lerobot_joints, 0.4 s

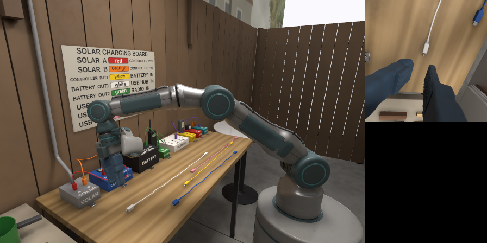R joints -43 49 52 9 91 -57, 484 483 119, -25 -2 -97, -96 -16 25, 22. Torso joints 26. Base. Camera -103 811 513, 65 -71 -27, -74 -67 0
{"j1.pos": -43.3, "j2.pos": 48.5, "j3.pos": 51.8, "j4.pos": 9.2, "j5.pos": 90.9, "j6.pos": -56.6, "grip.pos": 24, "t1.pos": 25.7, "forward.pos": 0.0, "left.pos": 0.0, "turn_left.pos": 0.0}

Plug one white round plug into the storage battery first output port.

{"j1.pos": -43.1, "j2.pos": 45.3, "j3.pos": 64.8, "j4.pos": 9.3, "j5.pos": 80.9, "j6.pos": -58.6, "grip.pos": 24, "t1.pos": 25.7, "forward.pos": -0.1, "left.pos": 0.1, "turn_left.pos": 0.0}
